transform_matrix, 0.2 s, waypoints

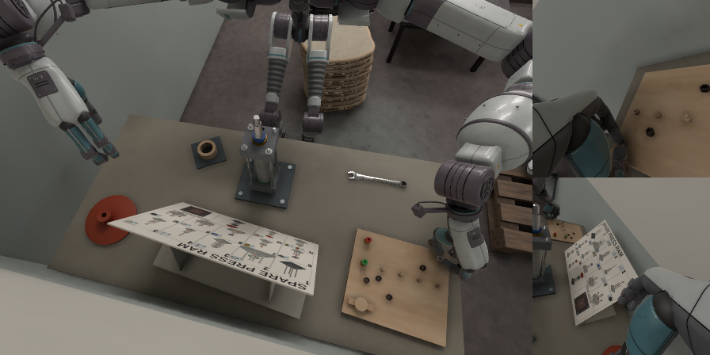R 718 -353 304, 0 0 -100, 80 60 0, 87, tips 21 4 153, 34 111 155, 10 111 155. L 801 470 17, 0 0 -100, -80 -61 0, 0, tips 24 -44 134, 27 -72 136, 9 -54 86. Base. Camera 999 88 789, -42 -13 -90, -16 98 -6
right matrix: -0.604 0.797 0.001 0.718 0.797 0.604 -0.004 -0.353 -0.004 -0.002 -1.000 0.304; gripper: 0.087; thumb: 0.021 0.004 0.153; index: 0.034 0.111 0.155; middle: 0.010 0.111 0.155
left matrix: 0.606 -0.796 0.003 0.801 -0.796 -0.606 -0.003 0.470 0.004 -0.001 -1.000 0.017; gripper: 0.000; thumb: 0.024 -0.044 0.134; index: 0.027 -0.072 0.136; middle: 0.009 -0.054 0.086
base: 0.000 0.000 0.000

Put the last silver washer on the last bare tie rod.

right matrix: -0.604 0.797 0.002 0.718 0.797 0.604 -0.004 -0.353 -0.004 -0.001 -1.000 0.304; thumb: 0.022 0.004 0.153; index: 0.034 0.112 0.155; middle: 0.010 0.112 0.155
left matrix: 0.599 -0.801 0.003 0.797 -0.801 -0.599 -0.003 0.461 0.004 -0.001 -1.000 0.033; thumb: 0.024 -0.046 0.133; index: 0.027 -0.070 0.135
